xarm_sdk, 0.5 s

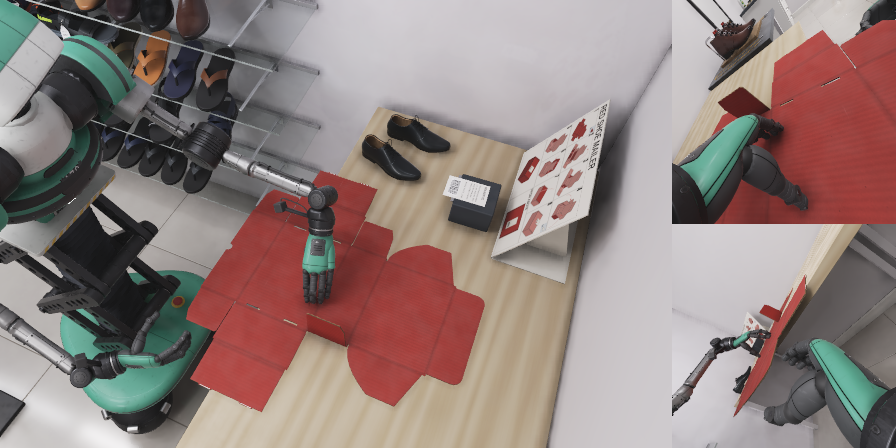R 361 -113 761, 14 98 17, 99 -12 -11, 76, tips 15 1 124, 21 92 126, 4 93 125, -13 93 121, -28 94 107. L 628 133 796, 0 -1 -100, -31 95 -1, 96, tips 15 12 123, 21 -106 124, 5 -106 125, -13 -107 121, -28 -103 103. Base. Camera 958 -491 1952, -24 56 -80, 91 41 1
right.set_servo_cartesian([360.5, -112.8, 760.9, -31.3, -78.2, -66.0])
right.set_gripper_position(677)
right.move_thumb(15.1, 1.1, 124.2)
right.move_index(21.1, 92.5, 125.6)
right.move_middle(4.1, 92.7, 125.0)
right.move_ring(-12.6, 93.0, 121.1)
right.move_little(-27.7, 94.0, 107.4)
left.set_servo_cartesian([628.0, 133.2, 795.6, -179.3, -0.2, -162.0])
left.set_gripper_position(850)
left.move_thumb(15.0, 12.1, 123.1)
left.move_index(21.1, -105.8, 124.2)
left.move_middle(5.3, -106.2, 124.5)
left.move_ring(-12.6, -107.1, 121.5)
left.move_little(-27.9, -102.9, 103.1)
base.move(0.0, 0.0, 0.0)

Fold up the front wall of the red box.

right.set_servo_cartesian([360.2, -113.6, 760.6, -32.9, -78.3, -64.3])
right.move_thumb(15.2, 1.0, 124.0)
right.move_index(21.1, 92.1, 125.3)
right.move_middle(4.1, 92.8, 125.1)
right.move_ring(-12.7, 92.4, 121.2)
right.move_little(-28.1, 94.7, 107.1)
left.set_servo_cartesian([626.5, 133.4, 777.8, -180.0, -0.3, -162.0])
left.move_thumb(14.8, 11.3, 123.0)
left.move_middle(3.5, -106.7, 125.6)
left.move_ring(-12.7, -107.0, 121.5)
left.move_little(-28.1, -104.6, 103.0)
base.move(-0.2, 0.0, 0.0)
